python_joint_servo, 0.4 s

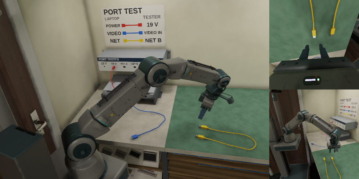R joints 38 53 0 64 14 75 -135, 575 -333 84, -2 31 -95, -100 -5 1, 36. Torso joints 536. Camera -371 -529 781, 74 45 -49, 47 -88 -9
arm.servo_j([0.657, 0.931, -0.001, 1.113, 0.243, 1.315, -2.361])
arm.gripper.move(0.036)
torso.move(0.536)

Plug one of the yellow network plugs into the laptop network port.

arm.servo_j([0.679, 0.968, -0.003, 1.044, 0.234, 1.350, -2.378])
